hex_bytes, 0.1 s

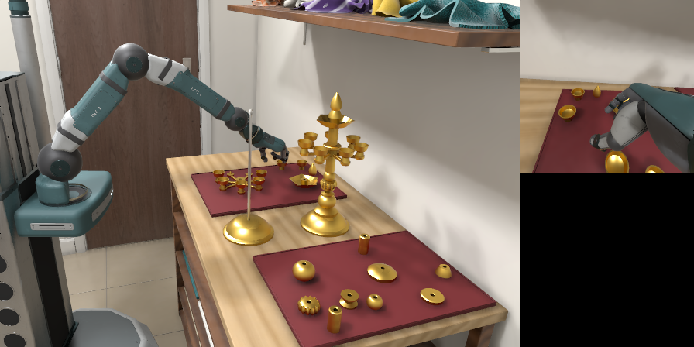R 66 537 1410, 10 87 49, 98 -1 -17, 33, tips 15 14 124, 15 80 125, 7 43 74. Base. Camera 619, 1 39 92, 100 -3 0

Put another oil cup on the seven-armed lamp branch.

8A58D583F800800800A80800800800800800800800800800800800800
